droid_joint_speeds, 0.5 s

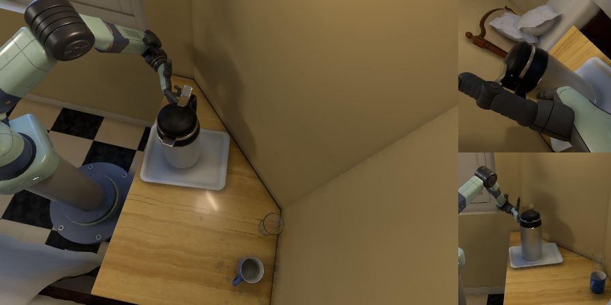R joints -85 62 26 81 88 -102 63, 131 597 236, 78 62 -6, 58 -76 -29, 83, tips 122 11 46, 22 113 121, 4 106 125, -13 119 117, -24 37 55. Camera 613 348 983, -27 30 -92, 55 83 11

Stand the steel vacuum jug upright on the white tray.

[-0.32, -0.14, -0.20, 0.14, 0.34, 0.01, 0.12, 0.13, 0.000, 0.000, 0.000, 0.000, 0.000, 0.000, 0.000, 0.000, 0.000, 0.000, 0.000, 0.000, 0.000, 0.000, 0.000]
